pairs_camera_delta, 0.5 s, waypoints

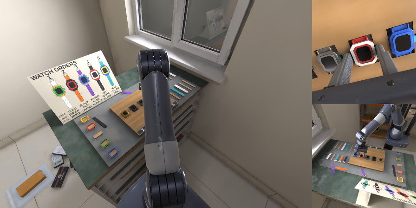R -48 -55 911, 0 69 72, 70 -51 49, 44. Base. Head -43 46. Camera 1530, 0 -69 -72

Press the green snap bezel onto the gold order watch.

position x=-7 y=-5 z=-21 rotation rx=-0.1 ry=-2.1 rz=-2.2 grip=+8
